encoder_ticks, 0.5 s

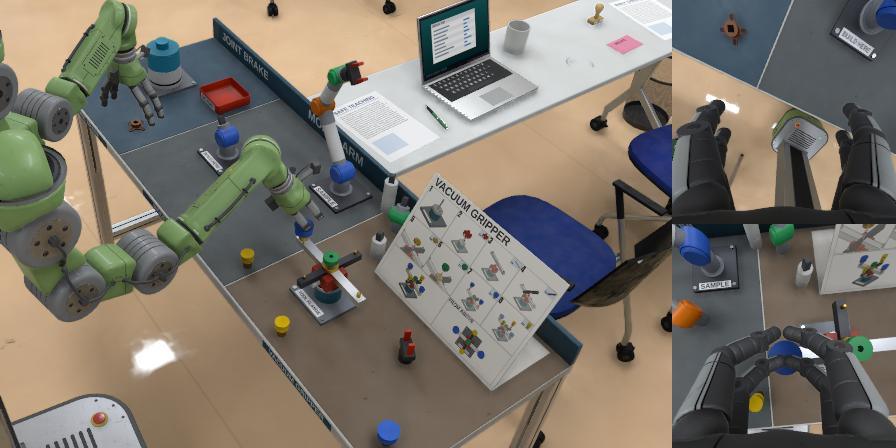R joints -17 9 47 57 141 102 -108, 666 -49 166, 50 2 -87, 4 -100 0, 1, tips 18 -10 144, 18 7 144, -18 6 142, -18 -6 142. L joints 38 -7 86 33 125 142 -151, 439 476 185, 3 0 -100, 53 -85 1, 126, tips 18 74 147, 18 -74 147, -18 -74 147, -18 74 147. Torso joints 739. Base. Camera -2 -1156 1400, 40 60 -70, 87 -50 7
1853,2155,2581,2698,3652,3206,823,1,18,-10,144,18,7,144,-18,6,142,-18,-6,142,2482,1963,3028,2418,3476,3663,325,126,18,74,147,18,-74,147,-18,-74,147,-18,74,147,739,0,0,2048

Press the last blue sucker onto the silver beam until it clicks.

1851,2157,2607,2699,3631,3246,801,0,18,-4,141,18,0,139,-18,0,138,-18,0,139,2484,1960,3032,2418,3475,3665,322,126,18,74,147,18,-74,147,-18,-74,147,-18,74,147,739,0,0,2048
